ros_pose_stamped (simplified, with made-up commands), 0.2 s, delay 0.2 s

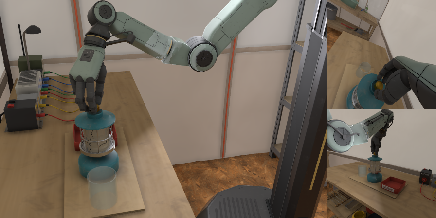R 650 298 244, 0 0 -100, 24 97 0, 28, tips 19 32 148, 31 79 150, 8 80 150, -13 52 67. Base. Camera 406 1183 698, 4 -89 -46, -100 -6 2
pose: {position: {x: 0.6504, y: 0.2983, z: 0.2438}, orientation: {x: -0.120, y: -0.993, z: 0.001, w: 0.002}}
gripper: {position: 0.0282}
thumb: {thumb_x: 0.0193, thumb_y: 0.0320, thumb_z: 0.1484}
index: {index_x: 0.0314, index_y: 0.0788, index_z: 0.1499}
middle: {middle_x: 0.0082, middle_y: 0.0798, middle_z: 0.1496}
ring: {ring_x: -0.0134, ring_y: 0.0516, ring_z: 0.0669}
base: {forward: 0.0000, left: 0.0000, turn_left: 0.000}

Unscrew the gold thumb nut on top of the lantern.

pose: {position: {x: 0.6499, y: 0.2979, z: 0.2421}, orientation: {x: -0.432, y: -0.902, z: 0.003, w: 0.001}}
gripper: {position: 0.0314}
thumb: {thumb_x: 0.0194, thumb_y: 0.0310, thumb_z: 0.1486}
index: {index_x: 0.0304, index_y: 0.0815, index_z: 0.1499}
middle: {middle_x: 0.0082, middle_y: 0.0805, middle_z: 0.1496}
ring: {ring_x: -0.0133, ring_y: 0.0483, ring_z: 0.0776}
base: {forward: -0.0002, left: 0.0000, turn_left: 0.000}
